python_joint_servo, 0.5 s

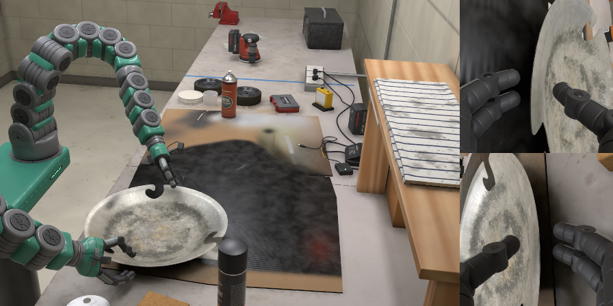R joints 31 11 26 26 20 16 36, 595 -425 58, 62 56 -55, -5 -67 -74, 31, tips 0 -24 145, 12 24 146, -12 23 147. L joints -14 8 35 33 14 -3 51, 623 -33 57, 52 -65 -55, -5 -67 74, 31, tips 0 24 145, 12 -23 146, -12 -23 146. Camera 967 -1474 930, -11 88 -45, 99 13 3
right.servo_j([0.540, 0.193, 0.448, 0.447, 0.340, 0.279, 0.623])
right.gripper.move(0.031)
right.move_thumb(0.000, -0.024, 0.145)
right.move_index(0.012, 0.024, 0.146)
right.move_middle(-0.012, 0.023, 0.147)
left.servo_j([-0.238, 0.140, 0.603, 0.575, 0.250, -0.047, 0.895])
left.gripper.move(0.031)
left.move_thumb(0.000, 0.024, 0.145)
left.move_index(0.012, -0.023, 0.146)
left.move_middle(-0.012, -0.023, 0.146)

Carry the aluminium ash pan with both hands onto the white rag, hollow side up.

right.servo_j([0.565, 0.177, 0.402, 0.410, 0.365, 0.339, 0.718])
right.move_thumb(0.000, -0.025, 0.145)
right.move_index(0.012, 0.023, 0.147)
left.servo_j([-0.167, 0.101, 0.499, 0.560, 0.356, 0.014, 0.977])
left.move_thumb(0.000, 0.025, 0.145)
